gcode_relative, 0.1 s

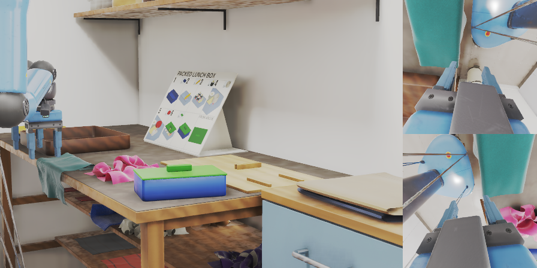R 218 -19 55, 0 0 -100, 100 -10 0, 62. L 239 182 54, 0 0 -100, -100 10 0, 62. Base. Camera -421 -1776 344, 55 83 -13, 83 -55 -1

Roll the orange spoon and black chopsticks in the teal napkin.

T1 G91 G1 X3.5 Y1.4 Z4.1
T2 G91 G1 X3.5 Y-0.5 Z4.2
